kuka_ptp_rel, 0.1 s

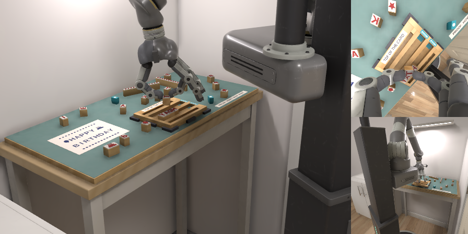R joints -52 41 -25 121 13 36 120, 426 184 943, -8 -15 -99, -46 -87 16, 15, tips 0 -21 158, 30 100 174, 0 17 160, -30 95 176. Torso joints 902. Base. Camera -675 661 1387, 84 -38 -39, -42 -91 -1

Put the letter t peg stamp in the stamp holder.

PTP_REL {A1 0.47, A2 0.45, A3 -1.36, A4 0.21, A5 2.96, A6 1.42, A7 3.97}
GRIP(0.4)
